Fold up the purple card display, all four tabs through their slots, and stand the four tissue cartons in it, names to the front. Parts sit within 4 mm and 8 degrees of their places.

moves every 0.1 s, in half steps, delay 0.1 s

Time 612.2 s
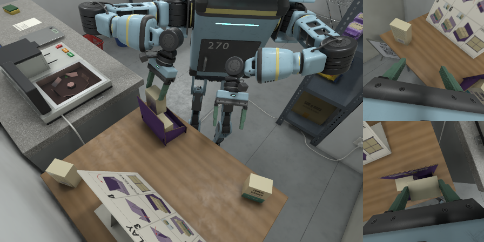C552 R479643399469591474437500578074e426591444 L549650366490566426401499513087e627592395

R491546489
R489546491e496514504
R487544491
R487538491
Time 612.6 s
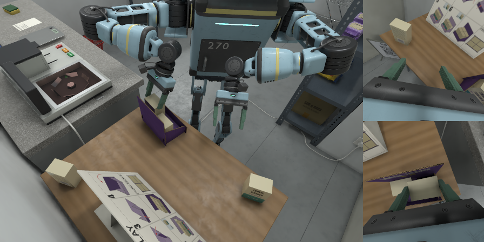C552 R478653397469591474437500578074e425595443 L549651366490566426401499513087e627592395

R486536495
R488530497
R490524497
hold
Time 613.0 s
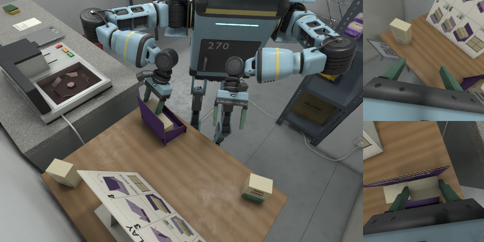C552 R475660395469591474437500578074e424598445 L549650366490566426401499513087e627592395

R498504500
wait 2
R498500500
R498496500
hold
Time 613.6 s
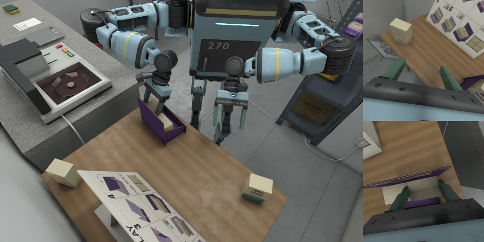C552 R474661395469591474437501577074e424599445 L549650366490566426401499513087e627592395

R500498500502502502506
hold
R502496500500500500500
R506482504
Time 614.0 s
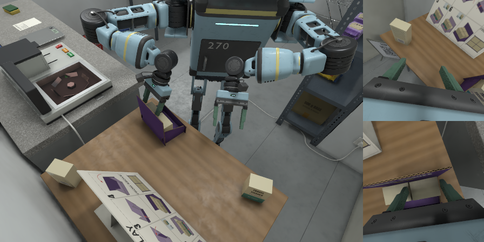C552 R474660395468591475437499578080e424599444 L549650366490566426401499513087e627592395

R509464509
R519448515
R527442520e509470489
R527450520e511470487
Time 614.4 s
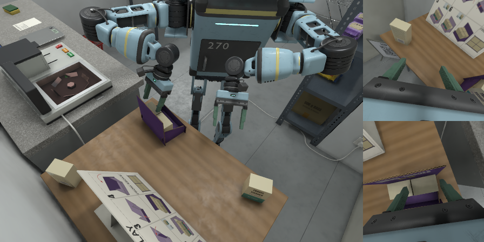C552 R477653397468591474437500578080e425597444 L549650366490566426401499513087e627592395

R521462517
R511480511
hold
R500500500
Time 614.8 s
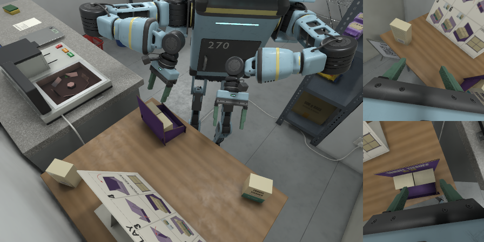C552 R481645401468591474437500578080e426592442 L549650366490566426401499513087e627591395

hold
B500500499
B501500490
B503498475
B506497457
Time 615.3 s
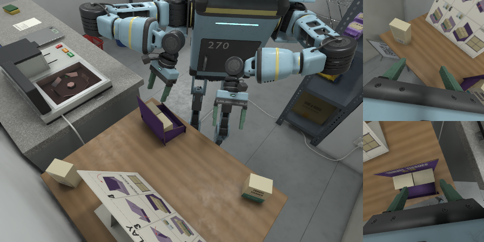C552 R480645401468591475438500579080e426592443 L548650366489566426401499514087e626591394

B507495444
B508495436
B508495435
B507495439
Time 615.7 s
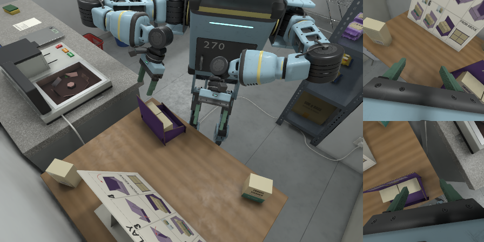C552 R466645412465591480451500587080e419592462 L527651367477566428404499529087e609591383

B506496449
B505497463
B502498481
hold
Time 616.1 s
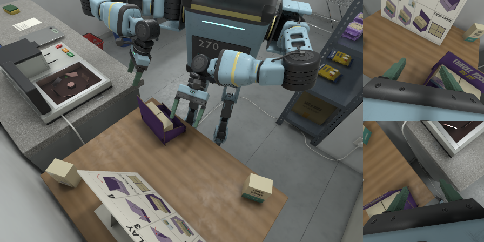C552 R453645426462591486465500594080e414592482 L506650371467566433410499544087e590591374

hold
hold
hold
hold
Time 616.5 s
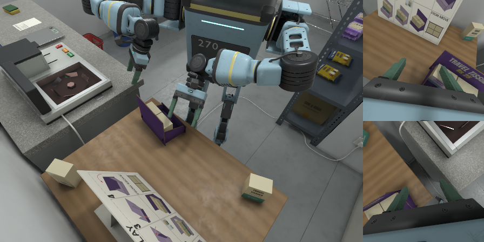C552 R453645427462591486466500594080e414592484 L506650372466566433410499545087e589591374

hold
hold
R486502473498492504517 L522482495500502500500
R469504442498482508500 L547464489500506500500
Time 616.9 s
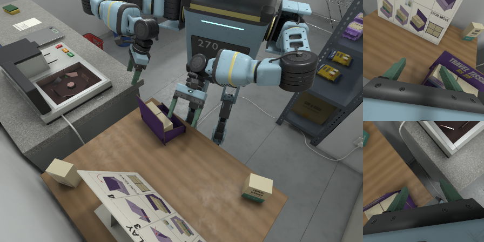C552 R452645426462591486465500594080e414592484 L506650372466566433411499545087e589591374

R463504424495478510500 L559454486498508500500
R459504415493476512500 L563452484498508500500
R454506407493472512500e505500480 L571444482500508500500e596460500
R448506399491470511500e505500478 L579436483500510500500e612458507
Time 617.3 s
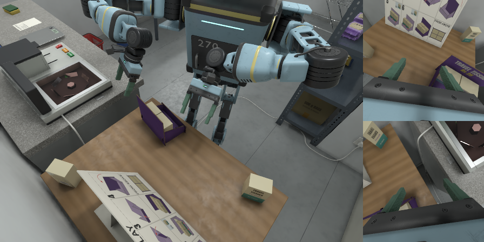C552 R444646409458588476450500587097e415593480 L519640368462565435413499550087e604586372

R448504395489468513500e505502478 L583434481498510502500e621464515
R450508395489468513500e505508476 L585438481498510500500e623474524
R448502395487468511500e505506476 L583432481498510500500e626478538
R448506395487468509500e507510476 L583436481500510500500e624488542
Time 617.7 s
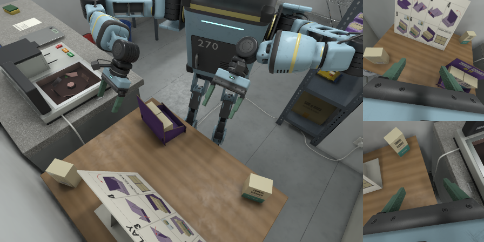C552 R432647387458582461431500573097e416594475 L537625365456564437418500557087e630578375

R450506395485468509500e508512472 L581434481500510500500e619498551
R452504395485468511500e510512469 L583434479500510500500e613506557
R452506395485468509500e512514465 L583434481500510502500e604516562
R452502395486468507500e516514461 L583432481498510502500e594520564
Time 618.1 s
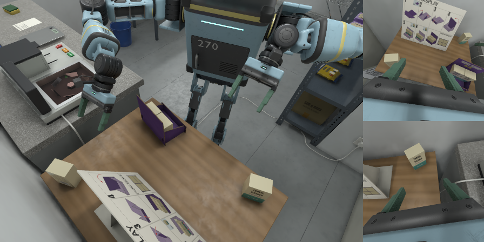C552 R422649364463574444416500555097e418596468 L555611361451563440422499563087e656577386

R452504395486468507500e521518453 L583436481498510500500
R452504395484470507500e527522448 L581436481498510500500
R458518401486474505500e534530438 L573444482500508500500
R463524410488480503500e544534433 L563448486500508500500
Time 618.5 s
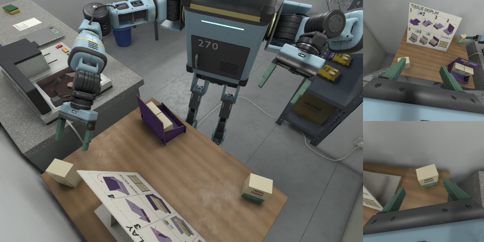C552 R411650342474567430406500535097e423600458 L573597357446562443427500568087e674583399

R474536430 L557458487500508500500
R483534451 L549460487498506500500
R493526476498500500500 L531478492
L510492499500502500500
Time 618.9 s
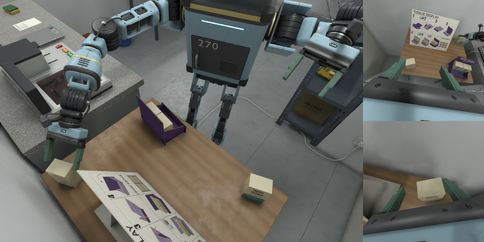C552 R407658329478564426404500528097e432607445 L585588354443561445431500572087e681587407

hold
R500500500
hold
hold
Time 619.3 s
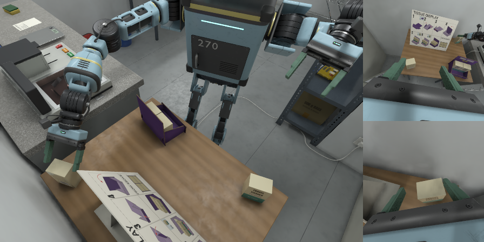C552 R406658329478563426404500528097e433608444 L585587354443562446431500572087e681587407

R500500498 L500500498
R502500498 L500502498
R502500498 L500502498
hold
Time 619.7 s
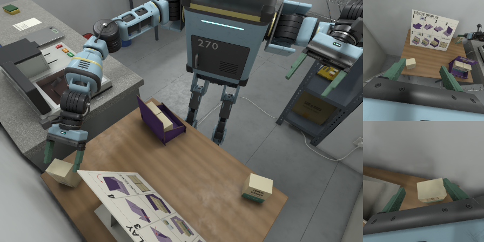C552 R407658328478563426404500528097e433608443 L585588354443562446431500572087e681587407

hold
hold
R488512507500502500500
R475524513500504500500
R476532501500504500500
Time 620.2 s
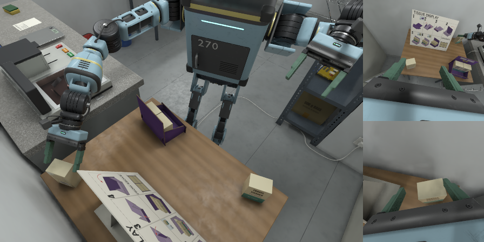C552 R406658329478563426404500529097e433609443 L585588354443562446431500572087e681588407

R487528483
R497518484
R500506494
hold
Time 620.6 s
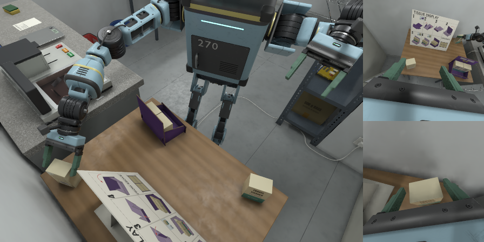C552 R402664327477564426405500530097e437613440 L585588354443562446431500572087e681588407

hold
hold
hold
R500502500500500500475
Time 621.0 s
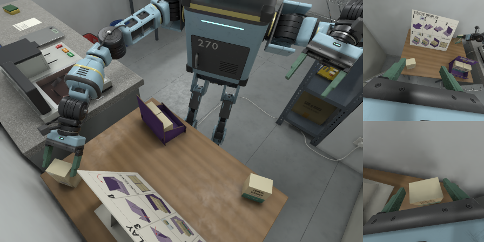C552 R402664327477563426405500530097e437613440 L585588354443562446431500572087e681588407

hold
R500502500
hold
hold
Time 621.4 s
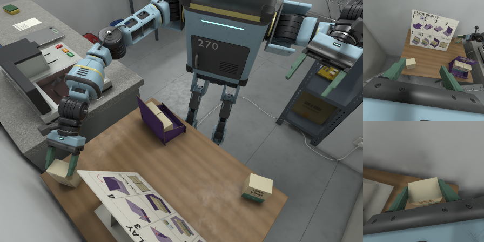C552 R402664327476563426405500531074e438614440 L585588354443562446431500572087e681588407

R500498500
R500474500
R500446500
R500422502
R504414506500502500500
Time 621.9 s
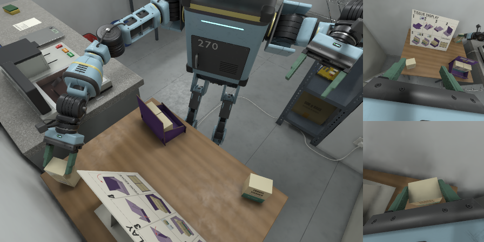C552 R402659327477563426405500531074e436610441 L585588354443562446431500572087e681588407

R509404511500504500500 L500500500
R517402515500506500500
R523400519500508500500
R526400526500510500500e484436527
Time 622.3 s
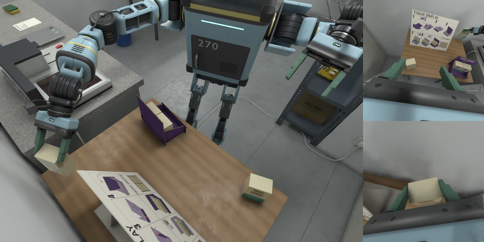C552 R405639329474563427406500533074e431599445 L585588354443562446431500572087e681588407

R532402530502510500500e488436527
R538406532502510500500e492442528
R546414541500512500500
R555422549500512500500
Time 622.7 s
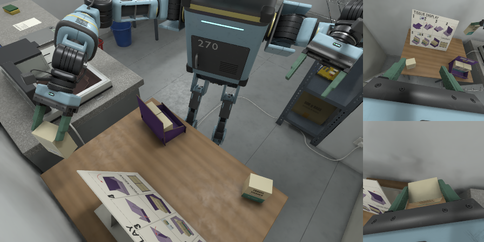C552 R412618336469564429408500540074e429586451 L585588354443562446431500572087e681588407

R565442558500512500500
R572456565500512500500
R578470569500514500500
R580482569502514498500e499472522
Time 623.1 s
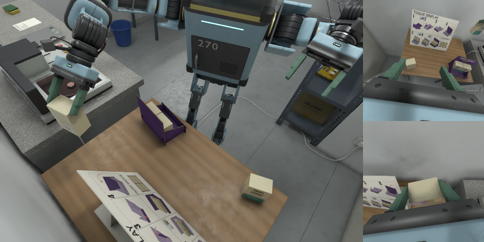C552 R425604348462563432413500549074e426577459 L585588354443562446431500572087e681588407

R582492569502512498500e501472520
R584496571502510500500e505472512
R584502571502512500500
R582504571502512500500
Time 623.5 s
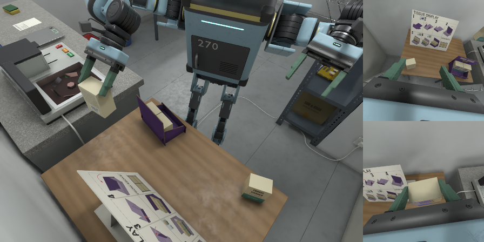C552 R443601363456563436417500556074e426571464 L585588354443562446431500572087e681588407

R584504571500512498500
R584508571500512498500e523472485
R582516571502512500500e529470478
R582524569502512500500e534474468
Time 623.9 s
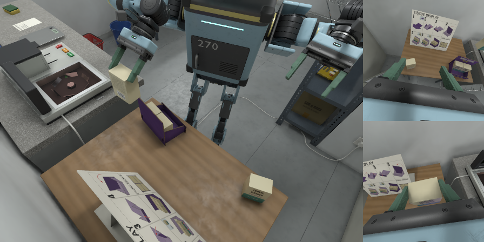C552 R460601379451563440423501564074e429566463 L585588354443562446431500572087e681588407

R580540567502514498500e541480456
R576546563502514498500e553466457
R565568556504512500500e565460456
R555582549502512500500e569470450
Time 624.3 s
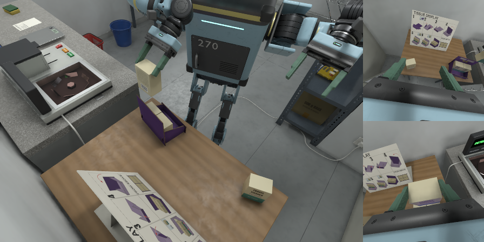C552 R477608394445563445430501571074e438560455 L585587354443561446431500572087e681587407

R547588543500512500500e574484442
R536592534502512498500e570502440
R517578517502508498500e547516453
R498556502500504500500
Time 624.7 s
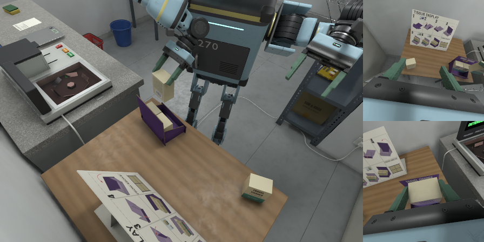C552 R487627403440563450436500577074e454556443 L585588354443562446431500572087e681588407

R494532498
hold
R500500500
hold
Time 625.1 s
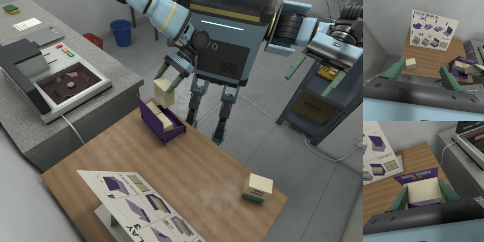C552 R487635403439563452438500578074e456559439 L585588354443562446431500572087e681588407

hold
hold
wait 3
R496520498
R494542496500502500500
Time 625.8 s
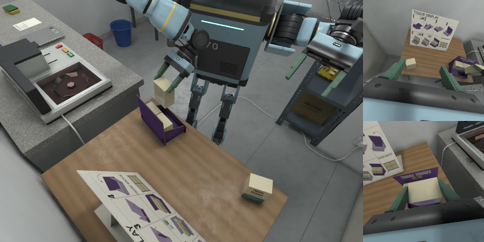C552 R487635403439563452437500578074e456559439 L585588354443562446431500572087e681588407

R494552496
R494548494
R492546494
R492546496e501524484
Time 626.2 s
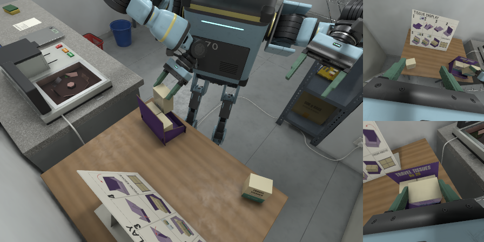C552 R486645402439563452438500579074e456566434 L585588354443562446431500572087e681588407

R492548500e503524484
R494550502
R498552506
R500550508
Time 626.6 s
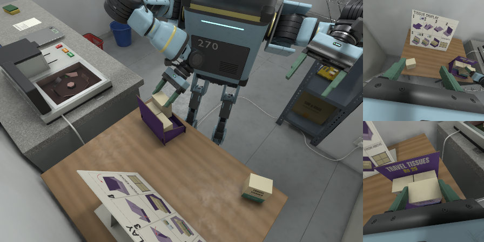C552 R484655401439563452438500579074e457573430 L585588354443562446431500572087e681588407

R500542508
R500532508
R500518504
hold
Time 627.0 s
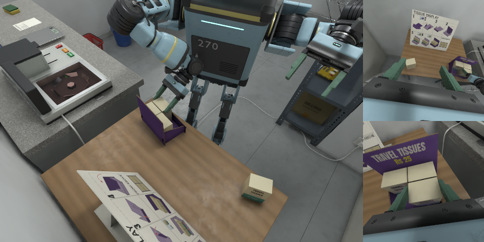C552 R484664403439563452438500579074e458580427 L585588354443562446431500572087e681588407

hold
hold
R500500500500500500500
hold
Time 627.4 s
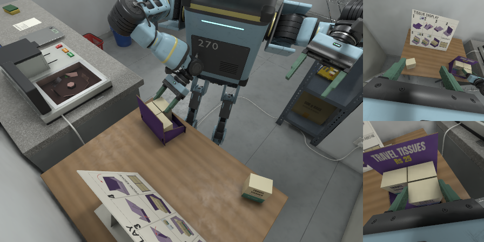C552 R484664403438562452438500579074e459581427 L585588354443562446431500572087e681588407

hold
hold
R500500500500500500513 L497524488504494496510
R502498500500500498500 L494550474509488491500
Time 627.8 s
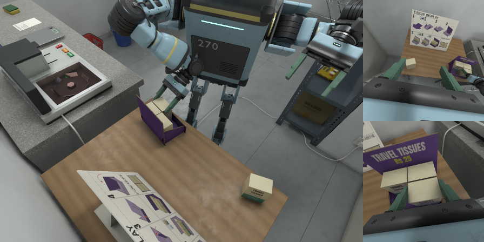C552 R484664403438562452438500579074e459581427 L585588354443562446431500572087e681588407

R509490509 L492572461513484487500
R521476519500500498500 L491582455517482485500
R534462528 L491592453519482483500
R540450530 L491594453519480485500e459488457
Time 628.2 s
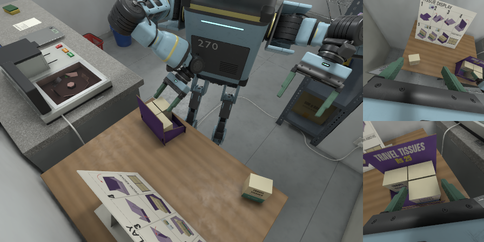C552 R486662405439563452438500579087e460579427 L583602346455571446424500564097e677586401

R540438527500498500500 L491594453519480485500e455488457
R535426520502494500500e525430518 L489592453521480485500e451492455
R518414501502490500500e510406541 L489594453521480487500e449500455
R501406482500486500500e478410561 L489592453521480487500e443502454
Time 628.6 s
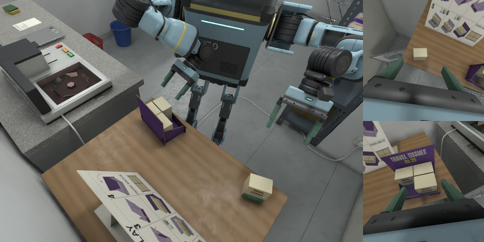C552 R495648411440563451436500577087e465570428 L581622336471583453415500553097e667584392

R490404471500484500500e450430571 L489592453521480487500
R486402465500482500500e443446575 L485590455521480489500
R486402463500482500500e441456577 L486590459521482491500
R486400463498482500500e442476571 L488584461514486495500
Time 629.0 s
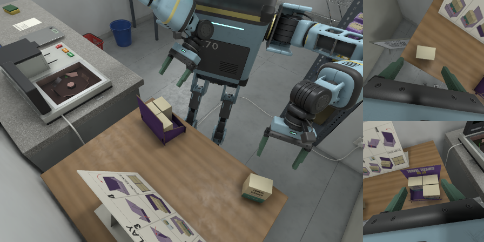C552 R494627405447563444428500569087e457554443 L578642325485592464408500539097e654586382

R486402465498482500500 L492574469508492496500
R486400465500482500500 L493552478
R486400465500480502500 L497526490
R484402465500480502500 L500510498
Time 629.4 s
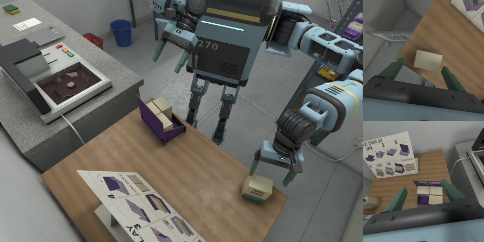C552 R491606398455563437419500559087e446550457 L576658318490595471406500533097e644592376

R482402465498480500500
R478404465498480500500
R470408464500480500500
R458412465500478500500
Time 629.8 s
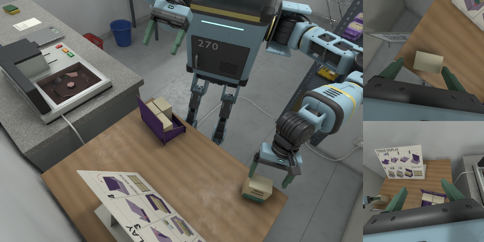C552 R487584390464563431411500546087e439550466 L576659318490595471406500533097e644592376

R442424468498478500500
R428440472498478500500
R413464479498478502500
R405486488498478502500e451548547
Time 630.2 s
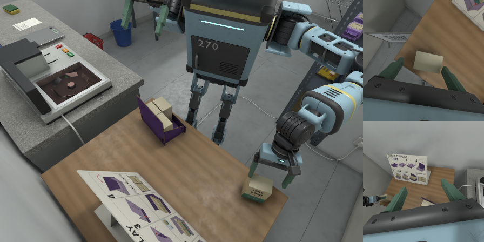C552 R475567384476563426405501531087e432555473 L576659318490595470406500533097e644592376

R405510506500476500500e448556561
R414528527500476500500
R437550548498476500500
R464560566498478500500
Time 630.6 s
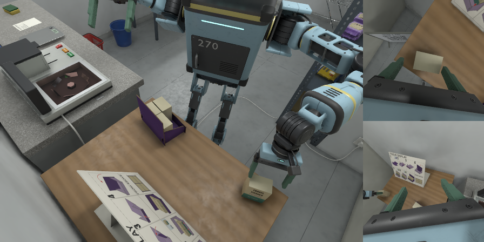C552 R455568385489562423401500514087e421567485 L576659318490595471406500533097e644592376

R485564575500480500500
R497564576500482500500
R502554562500484500500
R501542546500488500500
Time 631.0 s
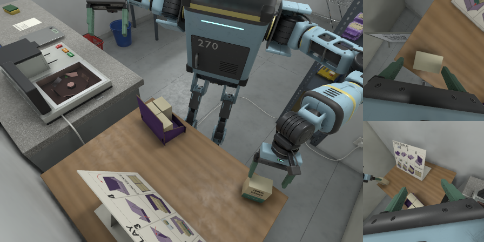C552 R450582400501561421400500499087e415582503 L576659318490595470406500533097e644592376

R501522524
hold
R502500500502500500500
hold
